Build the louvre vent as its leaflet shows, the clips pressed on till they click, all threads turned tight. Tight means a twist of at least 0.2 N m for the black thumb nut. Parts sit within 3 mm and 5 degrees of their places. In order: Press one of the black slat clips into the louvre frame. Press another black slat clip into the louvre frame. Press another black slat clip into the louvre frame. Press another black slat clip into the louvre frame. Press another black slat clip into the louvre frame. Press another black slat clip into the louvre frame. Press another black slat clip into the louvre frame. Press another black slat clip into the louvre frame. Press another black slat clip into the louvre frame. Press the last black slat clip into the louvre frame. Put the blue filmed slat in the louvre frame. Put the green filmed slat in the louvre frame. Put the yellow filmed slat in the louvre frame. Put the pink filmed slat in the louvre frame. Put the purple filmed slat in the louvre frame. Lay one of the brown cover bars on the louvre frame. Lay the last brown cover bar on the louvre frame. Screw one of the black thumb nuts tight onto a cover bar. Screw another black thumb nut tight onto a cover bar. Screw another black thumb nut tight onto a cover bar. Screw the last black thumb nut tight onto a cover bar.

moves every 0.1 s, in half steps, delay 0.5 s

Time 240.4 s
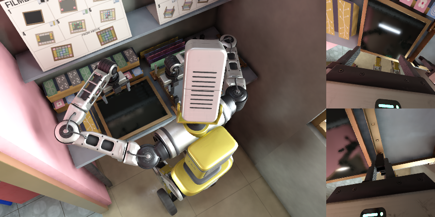C563 R508781424500600500589500546022e574729453 L443750397500600500583500556110e411708333

R501532497
R500526500
R500520500
R500516500
R500514500
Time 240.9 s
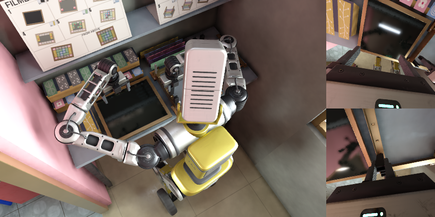C563 R508782424500600501589500546022e574730453 L443750397500600500583500556110e411708333

R500516500
R500518500
R500522500
R500524500
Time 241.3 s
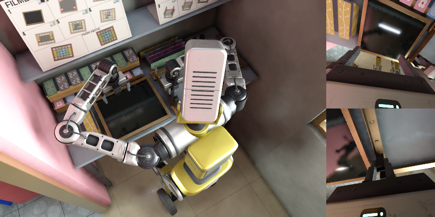C563 R508788424500600500588501547022e574733453 L443750397500600500583500556110e411708333

hold
hold
R500510500
R500498500500500500500
